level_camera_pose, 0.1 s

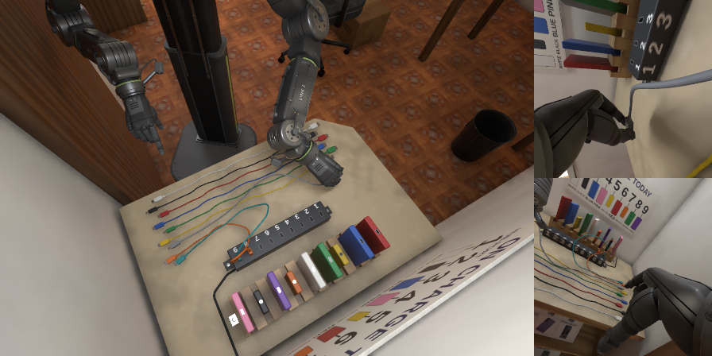R -265 617 401, 21 96 -21, 25 -26 -93, 60, tips 13 -11 103, 13 88 104, 5 36 63, -9 33 56, -18 33 50. L 190 705 336, 59 77 26, -48 7 87, 3, tips 14 -29 106, 13 -53 107, 6 -38 53, -8 -36 47, -19 -35 43. Base. Camera 759, 1 90 43, 100 -1 0
R434654350521596479525474407060t500500500i500500500m500500500r500500500l500500500 L547676334559577526452507587003t500500500i500500500m500500500r500500500l500500500 B500500500

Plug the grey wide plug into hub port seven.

Ri500501500m501500500 L549683339567568531453506588000t501487496i502514496
